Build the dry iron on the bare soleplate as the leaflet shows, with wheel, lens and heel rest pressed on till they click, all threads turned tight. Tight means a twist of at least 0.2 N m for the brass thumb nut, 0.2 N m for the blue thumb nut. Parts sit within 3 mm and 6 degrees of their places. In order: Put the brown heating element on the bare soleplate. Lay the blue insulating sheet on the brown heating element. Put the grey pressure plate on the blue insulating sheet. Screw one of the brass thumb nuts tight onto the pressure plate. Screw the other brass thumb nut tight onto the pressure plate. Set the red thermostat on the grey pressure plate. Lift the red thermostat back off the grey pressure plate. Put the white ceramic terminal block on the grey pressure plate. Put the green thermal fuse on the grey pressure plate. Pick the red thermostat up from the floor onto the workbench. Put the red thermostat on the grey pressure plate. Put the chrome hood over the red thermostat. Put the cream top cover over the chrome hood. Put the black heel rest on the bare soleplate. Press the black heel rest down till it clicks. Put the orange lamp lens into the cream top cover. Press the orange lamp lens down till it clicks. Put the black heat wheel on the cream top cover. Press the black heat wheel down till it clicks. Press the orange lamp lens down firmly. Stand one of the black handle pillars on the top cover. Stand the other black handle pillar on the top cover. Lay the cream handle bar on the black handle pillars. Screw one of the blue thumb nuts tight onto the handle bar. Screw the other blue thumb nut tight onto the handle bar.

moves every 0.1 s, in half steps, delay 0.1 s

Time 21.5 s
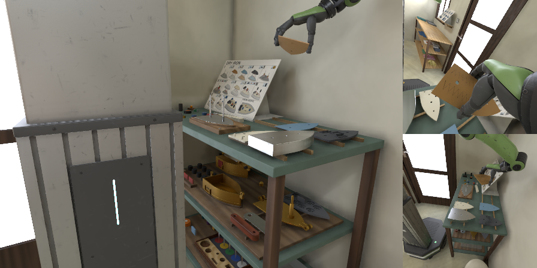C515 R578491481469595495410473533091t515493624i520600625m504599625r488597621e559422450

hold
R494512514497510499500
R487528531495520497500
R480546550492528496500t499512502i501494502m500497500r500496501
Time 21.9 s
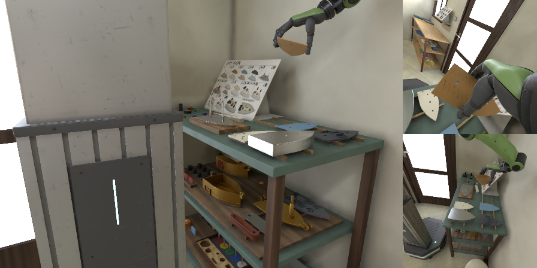C515 R577494484469595495412474540091t515493624i520600625m504599625r488597621e559423450

R474558565489536493500
R470564572489544493500
R467566575491548492500
R465566576493548492500r500498500
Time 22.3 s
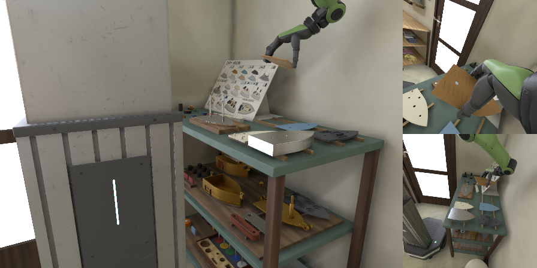C515 R570507498473596496427482566092t515493624i521601626m504599625r488597622e559425450

R463564575493550490500
R462560573494550489500
R461552569497548490500
R459544561499546490500
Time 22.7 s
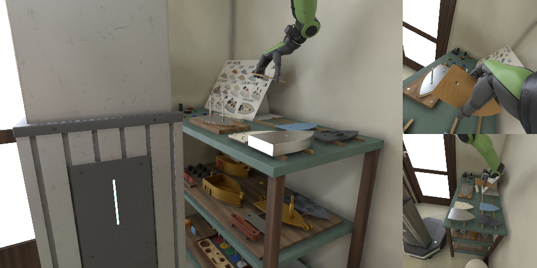C515 R563519512478597499451489587092t515493624i522601626m504599625r487597622e558426450

R459538555501546489500
R459532549503546491500
R459524542505544490500
R457516537507542489500
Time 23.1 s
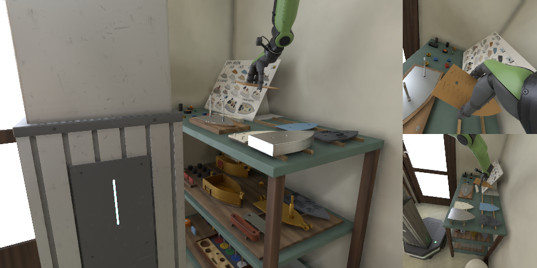C515 R554527525486599507486491599092t515493624i522601626m504599625r487597622e558429449

R457508530507542489500
R457502524507542489500
R457496518509540489500
R457490511507540489500
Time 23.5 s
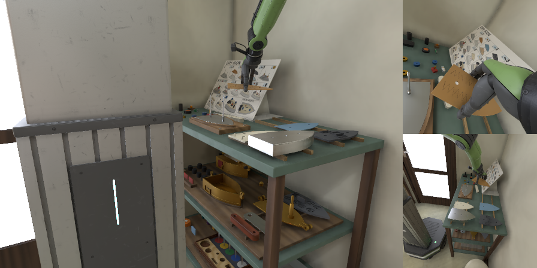C515 R546528530495599514512487598092t515493624i522601626m504599625r487597622e557433447

R456486506508540491500
R454486500506540492500
R450486493502542493500
R445488486496544495500
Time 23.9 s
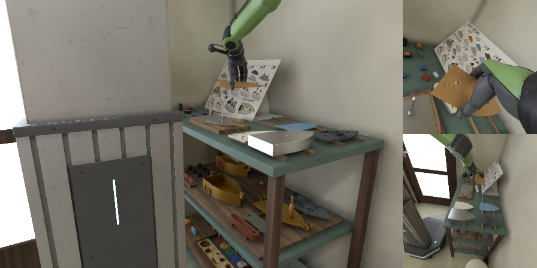C515 R535525531507598518543481588092t515493624i522601626m504599625r487597622e552448442

R443492480492544501500t501512502i499494501r500496501
R445502473487546506500
R449512470486546509500
R454518468485544511500t499512502r501498500
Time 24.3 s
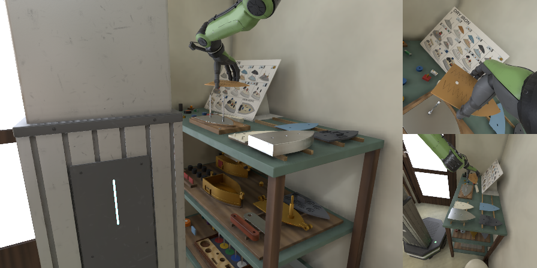C515 R523525525508599507571489570092t516493624i521601625m504599625r487596622e539466441

R459520469487540512500
R468518472490534509500
R477514480492526507500
R488508489495514504500
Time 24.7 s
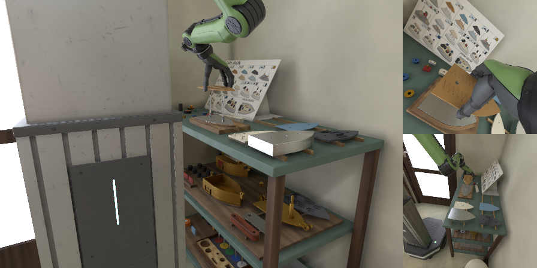C515 R516529519501600498586500550092t516493624i521601625m504599625r488597622e529475442

R496504495
hold
hold
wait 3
R501500502
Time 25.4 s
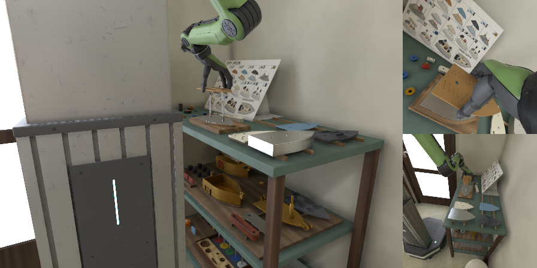C515 R515530519501600497587501549092t516493624i521601625m504599625r488597622e528476442

Rt498511502
hold
hold
hold
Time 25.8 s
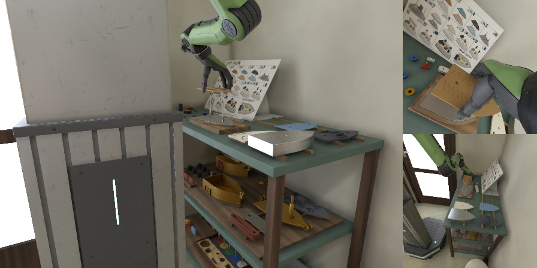C515 R515530519501600497587501549092t514493624i521600625m504599625r488597622e528476442

R501498502
hold
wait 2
R500504500
R500516500e498516501
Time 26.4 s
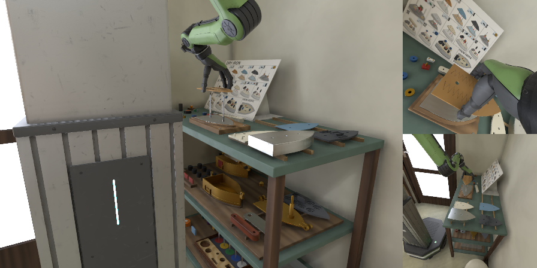C515 R516530519501600497587501549092t514493624i521600625m504599625r488597622e528476442

R498530501e499534503
R498544501e498546501
R498554501e496548499
R497556499t500512502r499497501e496548499
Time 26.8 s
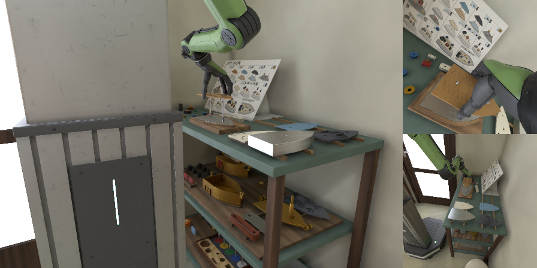C515 R515539519501600497587501549092t514493624i521600625m504599625r488597622e528484442

R499550498e498546501
R499546498e498546501
R500544500r500498500e499544503
R498540501499500498500e499544503
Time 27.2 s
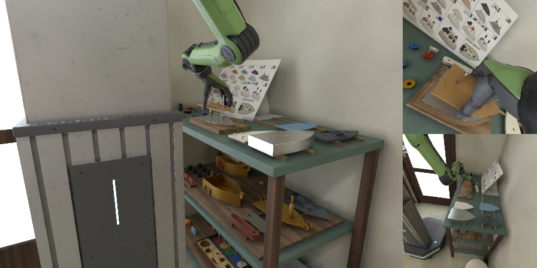C515 R515550519500600497587501549092t515493624i521601625m504599625r487597622e528494442

R498528501e501540504
R498512501
R500502500
hold
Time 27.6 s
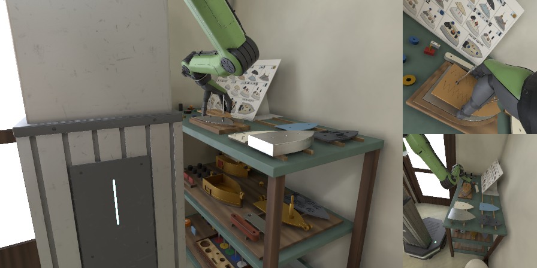C515 R515553519501600497587501549092t515493624i521601625m504599625r487597622e528499443

hold
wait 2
R498502501500502500500
R498504501
R500506500
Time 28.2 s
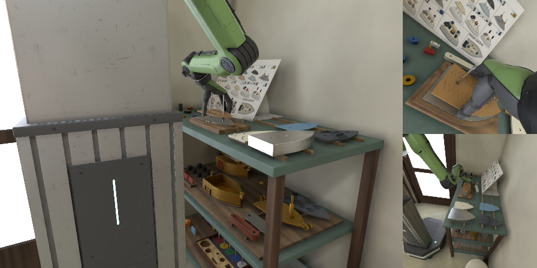C515 R515554519501600496588501548092t515493624i521601625m504599625r487597622e527500443

R500506500500500500500
R499508498
R500508500498500501500
R500508500
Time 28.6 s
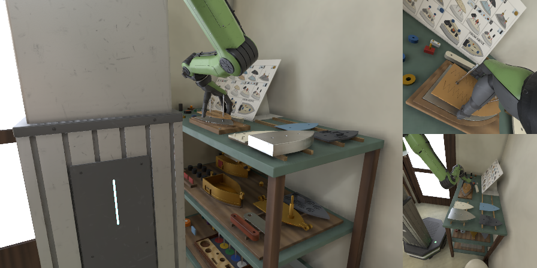C515 R515555519500600496588502548092t515493624i521601625m504599625r487597622e527500442

R498508501
R499508498501500502500
R500506500
hold
